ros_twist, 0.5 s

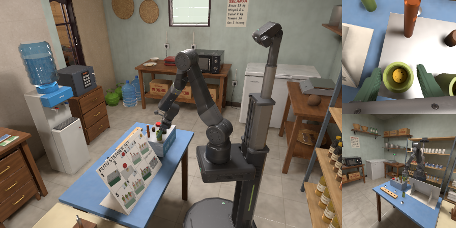R 411 -271 165, 47 -7 -88, -15 -99 0, 55. Base. Camera 368 1012 998, -3 -88 -47, -100 6 -4

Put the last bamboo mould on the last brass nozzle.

twist: {linear: {x: -0.005, y: 0.001, z: 0.055}, angular: {x: 0.00, y: 0.00, z: 0.10}}
gripper: {position: 0.055}
cmd_vel: {linear: {x: 0.000, y: 0.000}, angular: {z: 0.000}}
